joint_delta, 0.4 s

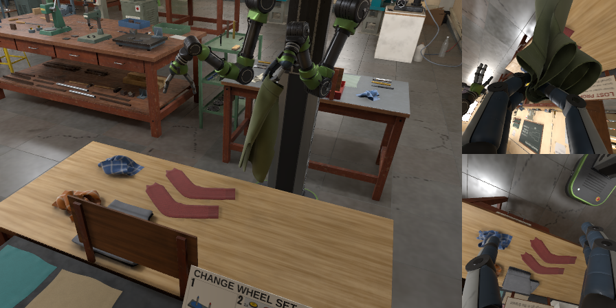R joints 36 8 121 -17 -92 -159, 426 -506 1142, 0 0 -100, -46 89 0, 126, tips 0 -75 146, 12 74 146, -12 74 147. L joints -29 20 132 -19 -109 -113, 507 -35 1299, 24 -53 -81, 80 58 -14, 0, tips 0 3 144, 12 -12 147, -12 -10 148. Torso joints 807. Base. Camera 1917 335 1832, -80 -30 -53, -37 93 3

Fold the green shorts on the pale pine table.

Rt500500500i500500500m500500500 L528420544540516654500t500475483i500524487m500526486 B500500500
